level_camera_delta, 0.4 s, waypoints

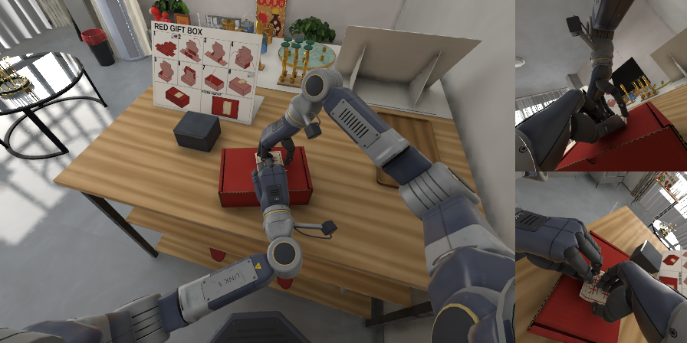R 58 497 421, 17 98 -7, -98 17 6, 28, tips 15 24 124, 21 67 125, 4 68 124, -13 70 122, -28 72 109. L 41 485 380, -6 57 82, 13 82 -56, 0, tips 16 -37 125, 21 -50 125, 4 -52 125, -13 -52 122, -28 -49 110. Base. Head -3 52. Camera 594, 0 79 61, 100 0 0

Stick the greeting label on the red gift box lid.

R500510503499500499507t500500500i501509501m500505503r500501500l500500500 L500493500500500500515t500507499i500489500m500491500r500489500l500487500 B500500500
